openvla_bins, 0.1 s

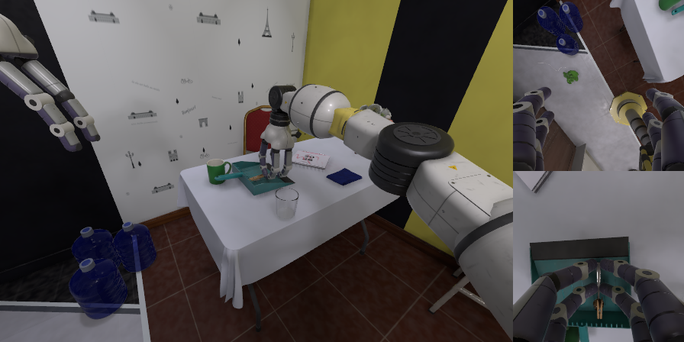R 75 11 933, -7 85 52, 42 50 -76, 3, tips 30 -14 234, 29 15 234, -29 13 234, -29 -13 234. L -496 -72 434, 0 88 47, 100 -2 3, 202, tips 29 117 235, 29 -117 235, -29 -117 235, -29 117 235. Camera 484, 0 -88 -47

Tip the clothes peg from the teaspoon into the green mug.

131 126 125 127 132 134 0 128 128 128 128 128 128 128 128 128 128 128 128 128 128 128 128 128 128 255 128 128 128 128 128 128 128 128 128 128 128 128
